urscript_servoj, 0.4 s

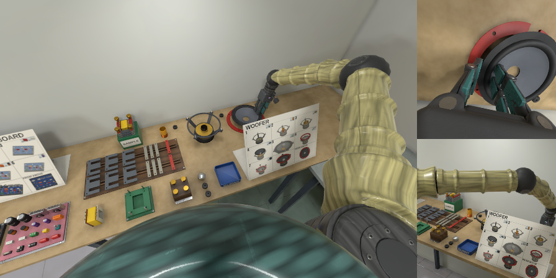R joints 93 51 44 60 -51 -56 -9, 819 -615 56, 0 17 -99, -2 99 17, 28. Torso joints 784. Base. Head -19 52. Camera 122 -27 846, 58 -20 -79, -33 -94 0
servoj([1.6272, 0.8972, 0.7754, 1.0422, -0.8930, -0.9756, -0.1577])
rq_move(191)
set_torso([0.784])
set_base([0.000, 0.000, 0.0000])
set_head([-0.3342, 0.9076])

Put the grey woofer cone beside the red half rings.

servoj([1.6182, 0.8939, 0.7759, 1.0368, -0.8888, -0.9684, -0.1620])
rq_move(199)
set_base([0.000, 0.000, -0.0001])
